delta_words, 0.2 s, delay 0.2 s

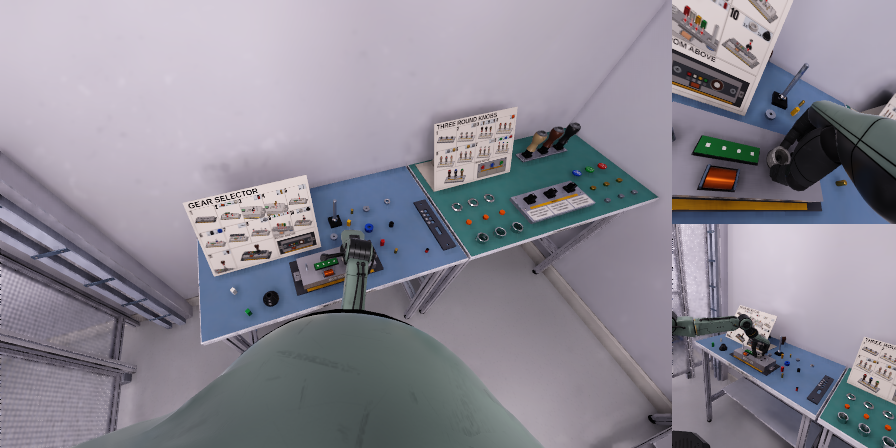R 40 899 498, -3 100 -2, 4 2 100, 16, tips 20 32 149, 20 80 150, 8 54 76, -14 51 67. Base. Camera 1813, 0 81 58, 100 0 0

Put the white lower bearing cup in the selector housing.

R away 1 tipaway 0 open 2t500499500i500501500m500500501r500500500
